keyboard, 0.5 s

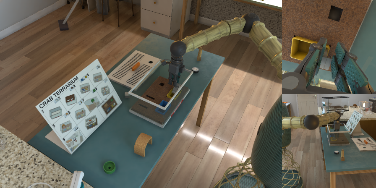R 195 1012 1118, -1 100 -1, 54 1 84, 21. Base. Camera 1102, 0 71 71, 100 0 0

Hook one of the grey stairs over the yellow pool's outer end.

> f25 x4
